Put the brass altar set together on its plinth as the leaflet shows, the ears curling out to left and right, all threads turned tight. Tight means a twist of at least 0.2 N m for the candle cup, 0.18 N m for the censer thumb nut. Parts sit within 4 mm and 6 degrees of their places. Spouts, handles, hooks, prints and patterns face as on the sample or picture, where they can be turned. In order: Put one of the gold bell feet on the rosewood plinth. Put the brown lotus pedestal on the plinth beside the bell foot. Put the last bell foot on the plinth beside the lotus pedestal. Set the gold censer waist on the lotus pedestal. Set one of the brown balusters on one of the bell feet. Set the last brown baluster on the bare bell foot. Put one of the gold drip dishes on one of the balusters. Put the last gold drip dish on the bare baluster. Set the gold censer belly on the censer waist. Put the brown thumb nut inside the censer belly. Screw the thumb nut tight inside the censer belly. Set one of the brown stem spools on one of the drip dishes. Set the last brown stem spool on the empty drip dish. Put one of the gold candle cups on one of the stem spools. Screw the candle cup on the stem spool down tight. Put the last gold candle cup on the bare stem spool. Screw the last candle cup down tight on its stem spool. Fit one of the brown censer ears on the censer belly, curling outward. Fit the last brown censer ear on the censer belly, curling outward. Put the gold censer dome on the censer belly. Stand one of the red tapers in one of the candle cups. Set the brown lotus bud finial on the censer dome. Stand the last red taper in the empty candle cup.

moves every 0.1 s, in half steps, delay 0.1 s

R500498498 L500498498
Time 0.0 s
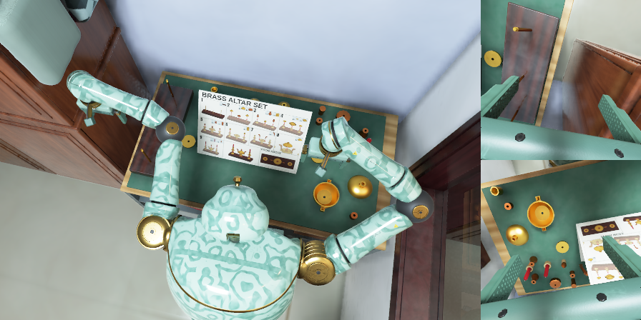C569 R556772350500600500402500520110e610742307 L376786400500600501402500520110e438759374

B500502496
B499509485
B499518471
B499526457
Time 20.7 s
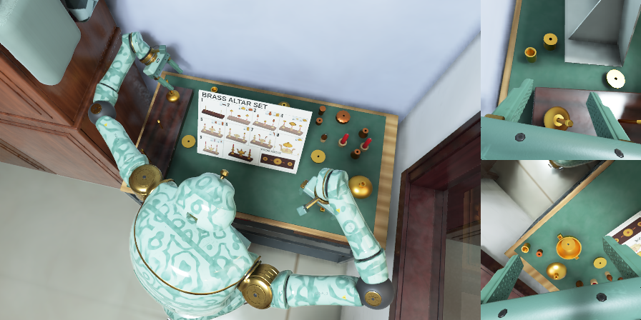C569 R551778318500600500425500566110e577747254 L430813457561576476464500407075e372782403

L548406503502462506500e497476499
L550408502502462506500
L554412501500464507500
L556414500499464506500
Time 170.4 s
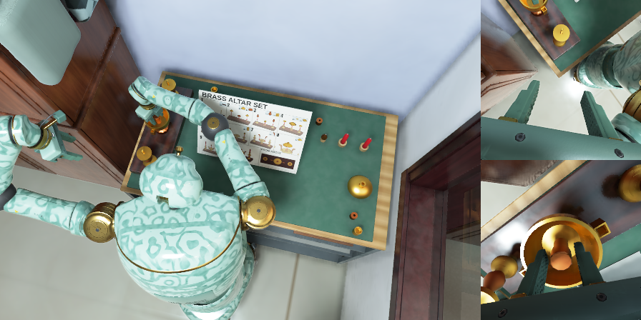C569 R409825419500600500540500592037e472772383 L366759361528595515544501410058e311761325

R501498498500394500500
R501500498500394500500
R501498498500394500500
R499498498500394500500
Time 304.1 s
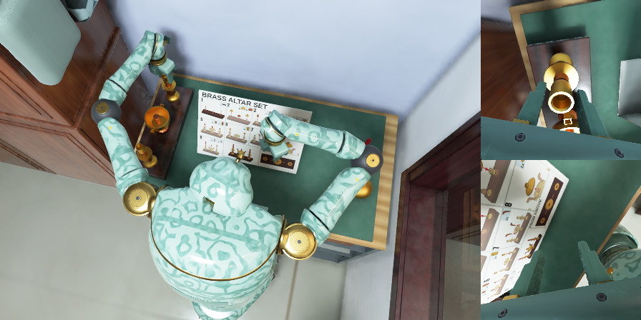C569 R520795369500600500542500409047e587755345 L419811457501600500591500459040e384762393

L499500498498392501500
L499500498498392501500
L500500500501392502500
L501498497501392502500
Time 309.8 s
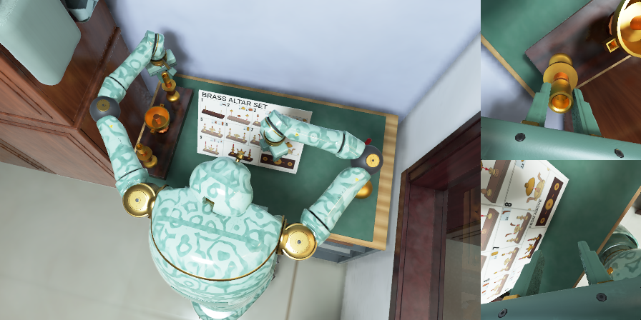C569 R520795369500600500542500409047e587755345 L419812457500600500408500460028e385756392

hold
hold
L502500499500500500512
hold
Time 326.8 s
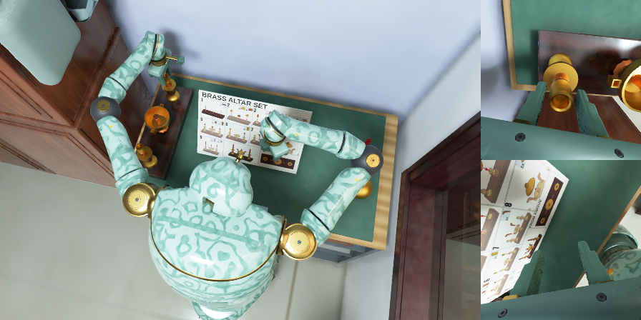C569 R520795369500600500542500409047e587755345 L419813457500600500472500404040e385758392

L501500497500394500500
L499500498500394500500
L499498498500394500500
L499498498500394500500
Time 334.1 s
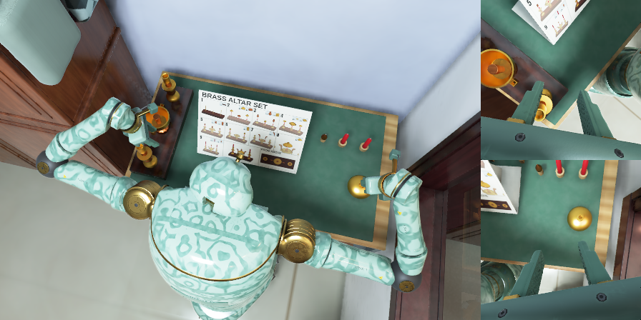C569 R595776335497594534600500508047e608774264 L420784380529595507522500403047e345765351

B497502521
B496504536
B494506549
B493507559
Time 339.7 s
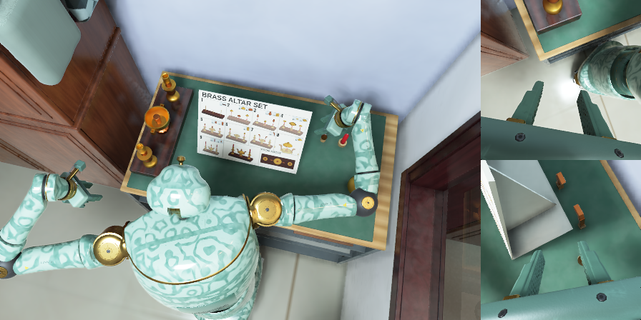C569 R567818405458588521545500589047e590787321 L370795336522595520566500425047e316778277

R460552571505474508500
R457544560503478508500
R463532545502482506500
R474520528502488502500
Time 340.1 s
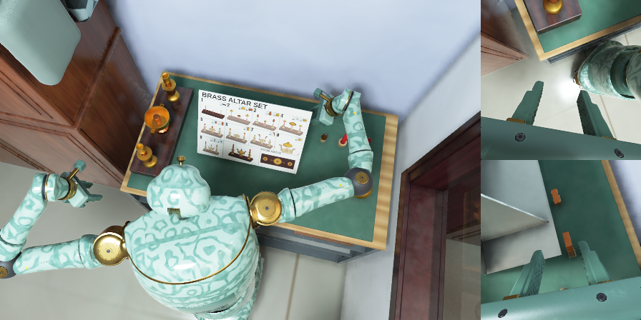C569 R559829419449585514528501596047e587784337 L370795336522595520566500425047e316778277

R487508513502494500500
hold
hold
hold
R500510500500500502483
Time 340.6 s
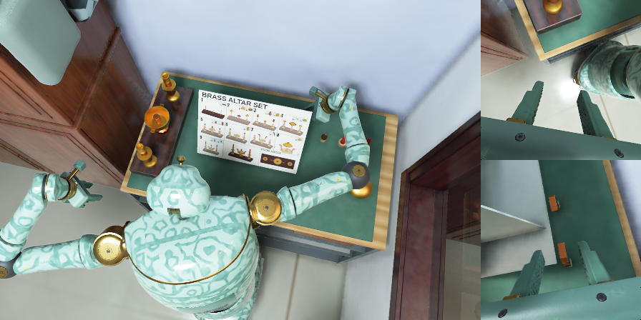C569 R556831422448585513524500597047e585783342 L370795336522595520566500425047e316778277

R500522500
R500532498
R500536498
R500532498
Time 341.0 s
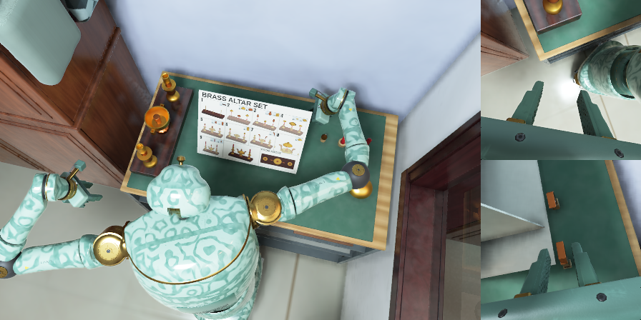C569 R556835422448584513524500597030e585784343 L370795336522595520566500425047e316778277

R500528500
R500520500
R500514500
R500508498
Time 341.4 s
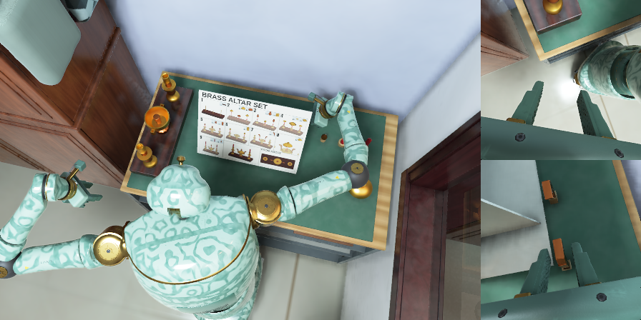C569 R556842422448584513524500597030e585784343 L370795336522595520566500425047e316778277

hold
hold
hold
R502498500500500500470
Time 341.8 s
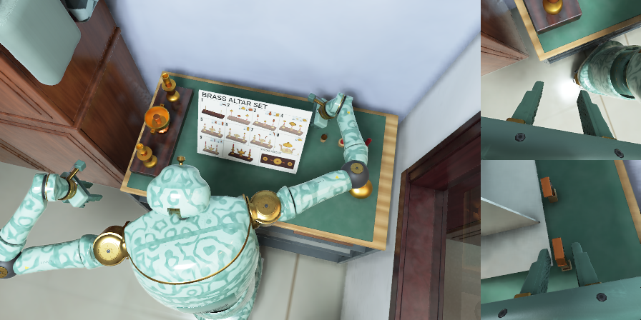C569 R556843422448584513524500597030e585784343 L370795336522595520566500425047e316778277

hold
hold
hold
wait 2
R500484500
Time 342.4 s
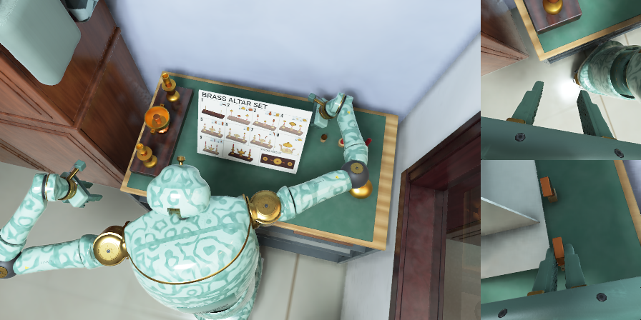C569 R557843422448584513524500597011e585784343 L370795336522595520566500425047e316778277

R500468500
R498456502502502500500
R496446506502504500500
R492432525500508500500
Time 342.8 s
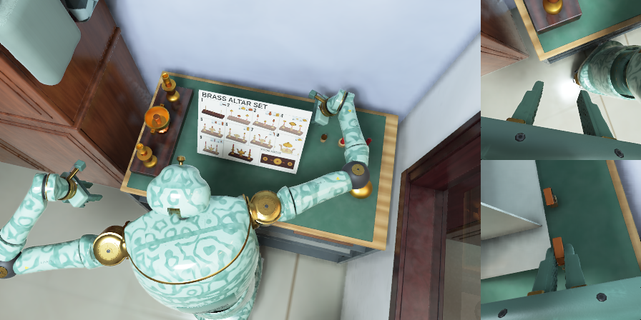C569 R556834423448584514525499597011e585783342 L370795336522595520566500425047e316778277

R486420545500514500500
R473418558500520500500
R461420563500526500500e479474544
R444424557500528500500e481470538
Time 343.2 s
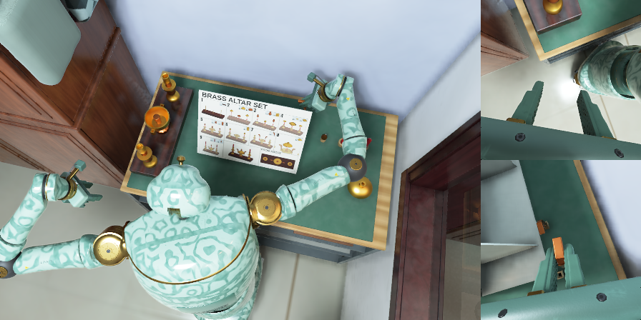C569 R551817435450584521539500592011e582780351 L370795336522595520566500425047e316778277

R431428544502528500500e482472529
R418436533502528500500
R412440525500528500500
R407444517500528500500
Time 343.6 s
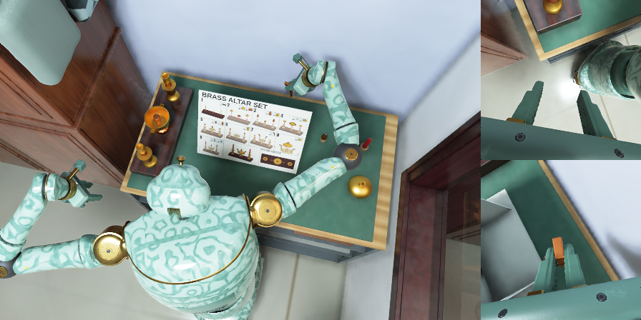C569 R536804442456584530555499583011e579775356 L370795336522595520566500425047e316778277

R405448514500528500500
R402454510500528500500
R402456508500528502500
R400460506500528502500e455464538
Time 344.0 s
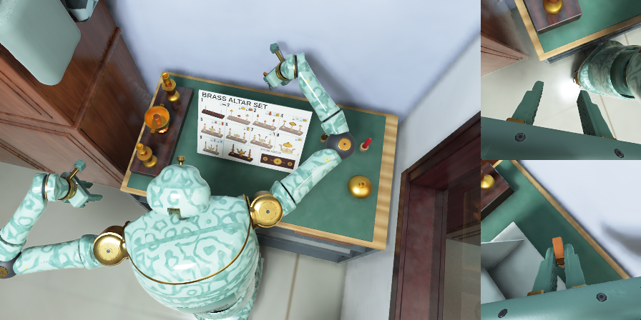C569 R515794445463585538571499570011e573770363 L370795336522595520566500425047e316778277

R398464506500526500500e447460542
R398466504500526500500e439456543
R398470502500528500500e433458541
R398474500500528500500
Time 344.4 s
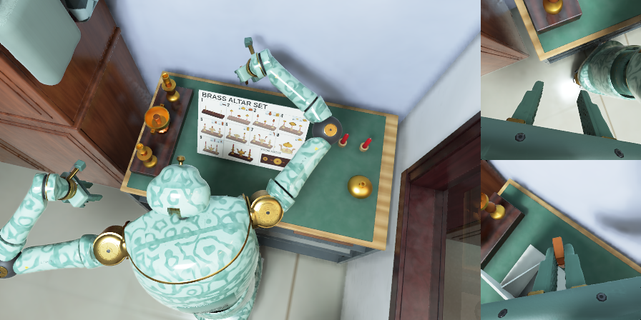C569 R490786446473585545585500552011e557759375 L370795336522595520566500425047e316778277

R396480500500528500500
R394484498500528502500
R393488496500528502500
R395496494502528500500
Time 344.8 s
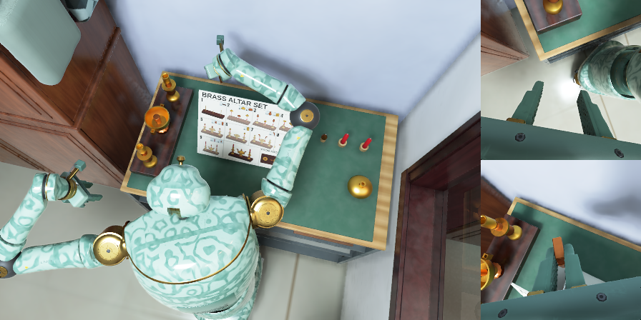C569 R470783446481585549594500535011e543753381 L369795336522595520566500425047e316778277

R395504492502528500500
R397512490502530502500
R399520488502530502500
R401530486504530500500
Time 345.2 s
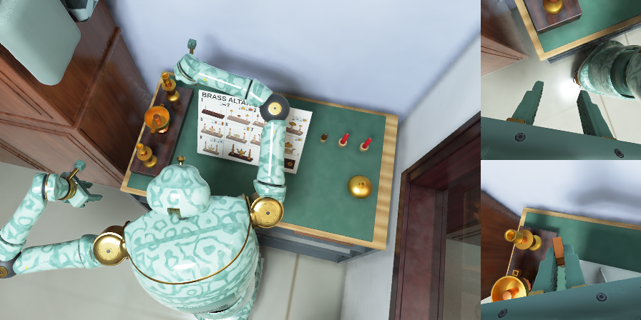C569 R447785445493585552599500514011e520749386 L369795336522595520566500425047e316778277

R405538485504528500500
R408548481506528502500
R416554481506528502500
R426556480506526500500
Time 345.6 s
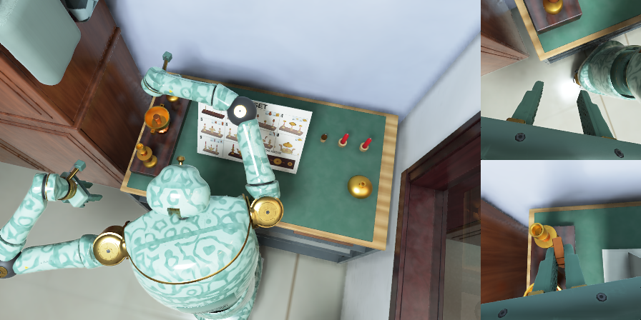C569 R426794441505583555600500491011e495751386 L369795336522595520566500425047e316778277

R438554481506522500500
R455542486506516500500
R473528490504510500500
R487512493
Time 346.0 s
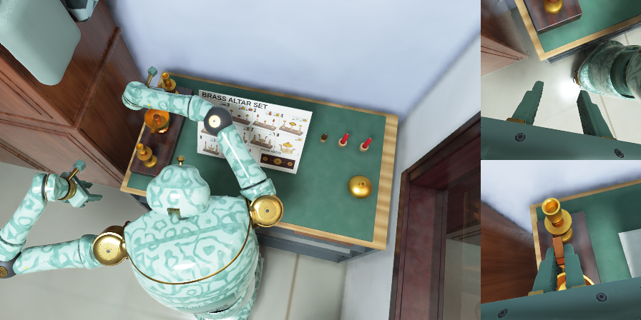C569 R414805438514581557597500476011e476759381 L369795336522595520566500425047e316778277

R498504496500502500500
hold
hold
hold
R502502498
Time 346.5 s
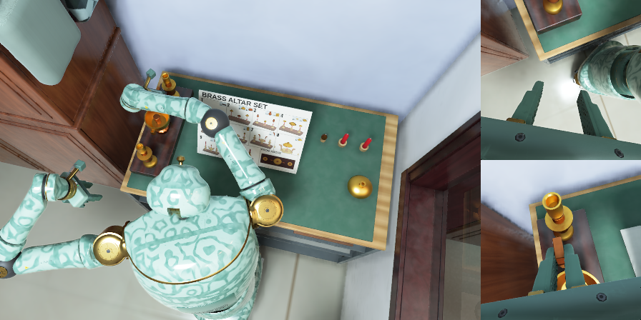C569 R413806437515581557597500475011e473760381 L369795336522595520566500425047e316778277

R502506498
R502508498
R502508500
R500508500
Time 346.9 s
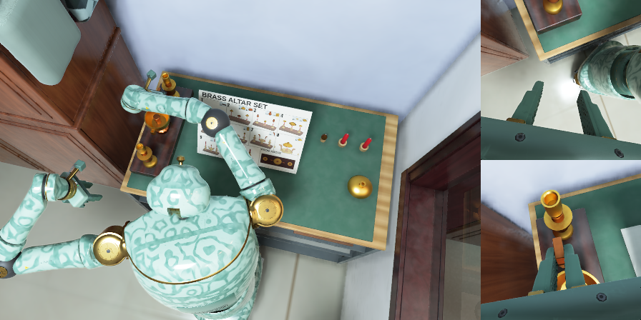C569 R413808437515581557597500475011e474761381 L369795336523595520566500425047e316778277

R500508498
R500508498
R502508500
R502508500
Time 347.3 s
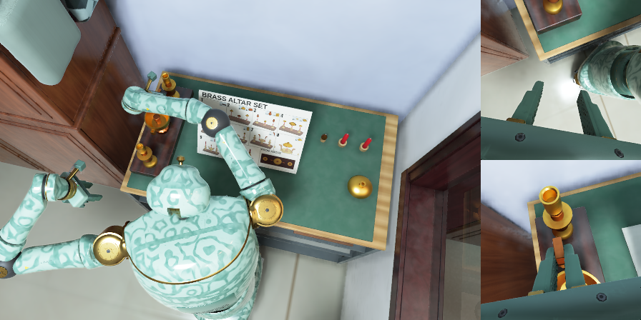C569 R413810437515581557597500475011e474762381 L369795336523595520566500425047e316778277

R500508498
R500510500
R500510500
R500508500
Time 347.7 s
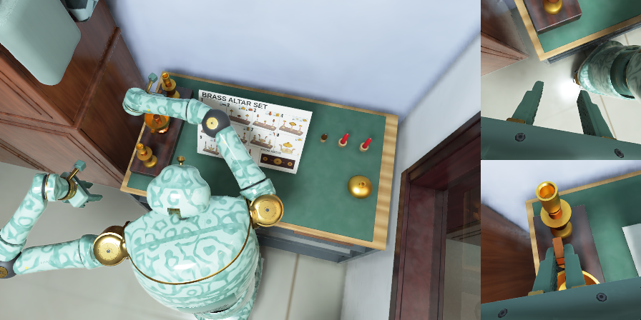C569 R414813437515581556597500475011e474763382 L369795336523595520566500425047e316778277

R500508500
R500508500
R500508500
hold
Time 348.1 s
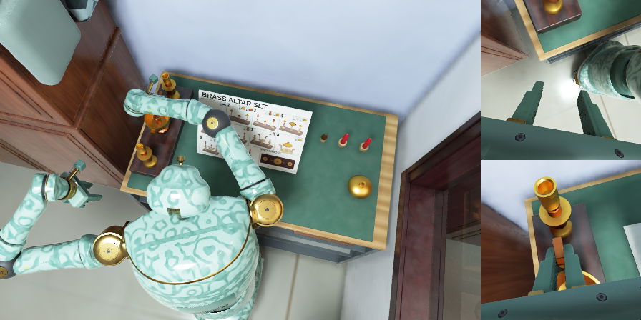C569 R414814437515581557597500475011e474764382 L369795336522595520566500425047e316778277

hold
hold
R500500500
hold
hold
hold
R500498500
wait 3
R500498500500500500520
hold
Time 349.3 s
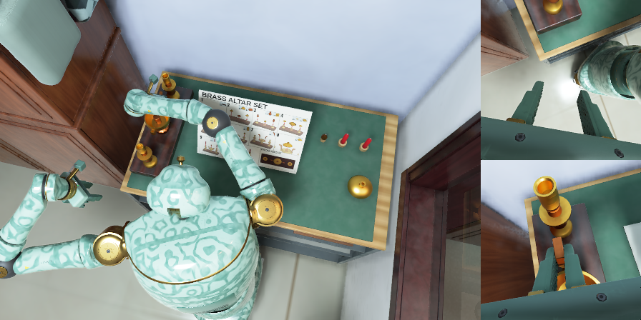C569 R414814437515581556597500475011e474764382 L369795336522595520566500425047e316778277

hold
R502500498
hold
hold
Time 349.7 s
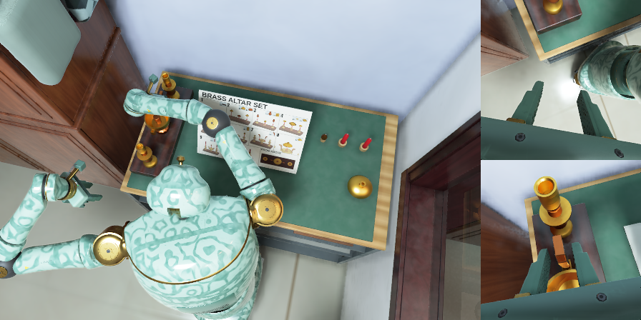C569 R414814437515581556597500475031e474764382 L369795336522595520566500425047e316778277

R500496500
R498484500
R500468500500498502500
R506448502
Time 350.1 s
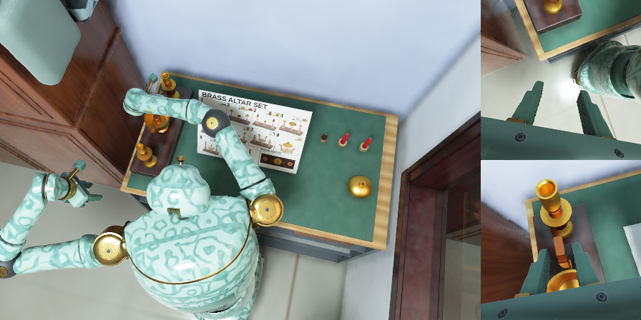C569 R413811437514581556597500475031e474762382 L369795336523595520566500425047e316778277

R516436505500494500500
R541440511498484500500
R570448521498476500500
R590456525498470500500
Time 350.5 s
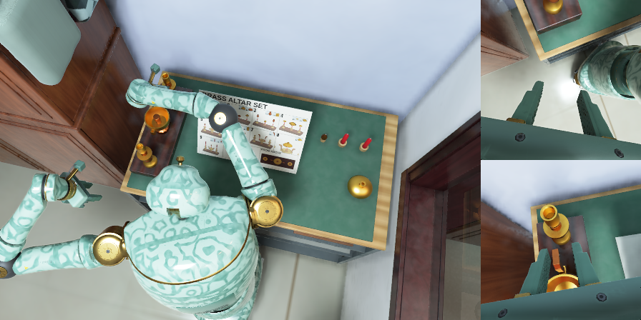C569 R420800439509582557599500483031e480756383 L369795336523595520566500425047e316778277

R594464525498466500500
R596472522498466500500
R600478522498466500500
R602482518500466500500
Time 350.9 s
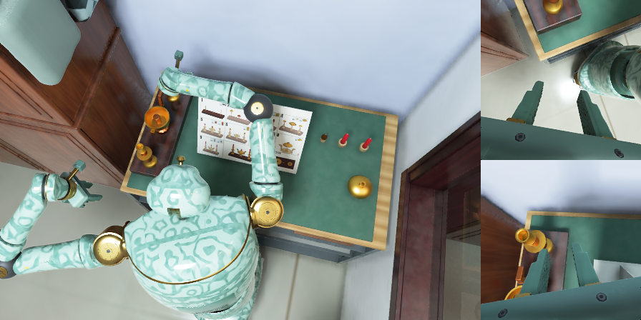C569 R443792445493582557599500512031e515752388 L369795336523595520566500425047e316778277

R604488516500466500500
R603494514500468500500
R603500512500468500500
R603506508500466500500
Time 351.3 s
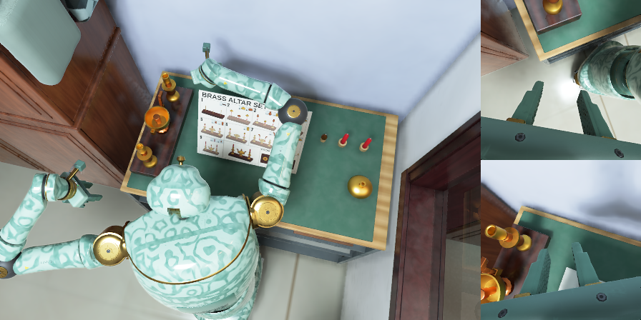C569 R465791449479582554593500536031e540757384 L369795336523595520566500425047e316778277

R603510506502466500500
R603516504502468502500
R602520502502468502500
R600524500502468502500
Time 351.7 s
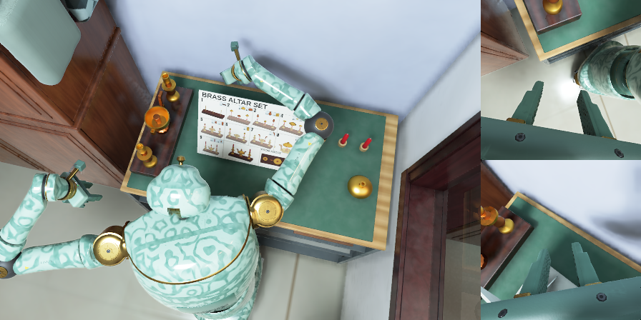C569 R488794450465580548581501558031e560765375 L370795336523595520566500425047e316778277

R600530496504468502500
R598534492504470502500
R598538490502470504500
R593544487502468504500
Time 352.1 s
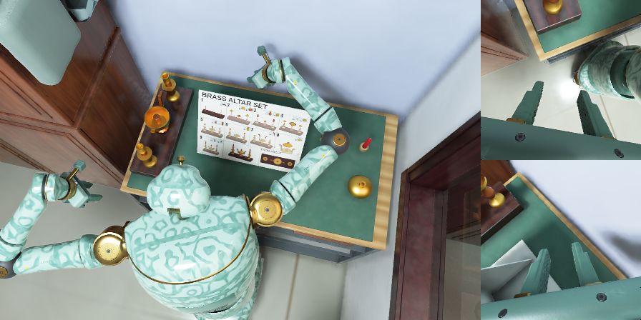C569 R507800449454579542568500574031e570772368 L370795336523595520566500425047e316778277

R591550481504468504500
R588554477504470504500
R584558473502472504500
R580562468502472504500
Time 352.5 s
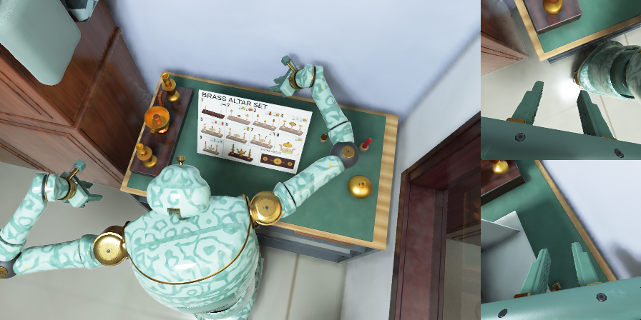C569 R529813444442575531547500588031e578780357 L370795336523595520566500425047e316778277

R575564464502470504500
R565564463502472504500
R553558464502478504500
R538544473502484504500
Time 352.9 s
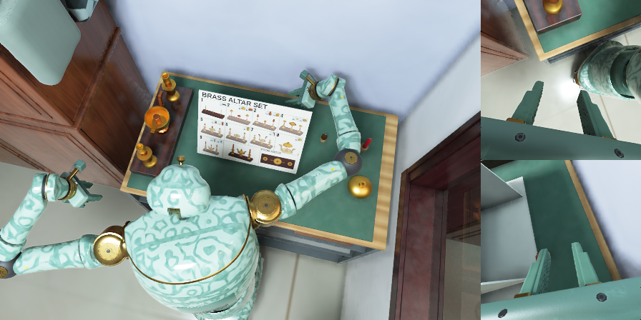C569 R543827436434573520529500596031e581784352 L370795336523595520566500425047e316778277

R524528480500488502500
R511514489
hold
hold
